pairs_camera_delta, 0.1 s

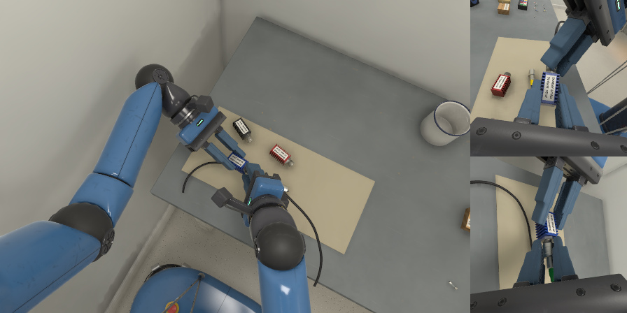R 34 36 783, -16 -47 87, 26 -87 -42, 17. L -3 5 806, 70 67 24, -63 74 -24, 24. Base. Camera 871, 0 -31 -95

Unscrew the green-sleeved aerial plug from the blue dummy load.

R: position x=+0 y=+3 z=+3 rotation rx=+16.5 ry=+10.5 rz=-12.3 grip=-17 | L: position x=+0 y=+0 z=+0 rotation rx=-0.2 ry=+0.3 rz=-0.4 grip=-24 | base forward=+0 left=+0 turn_left=+0.0
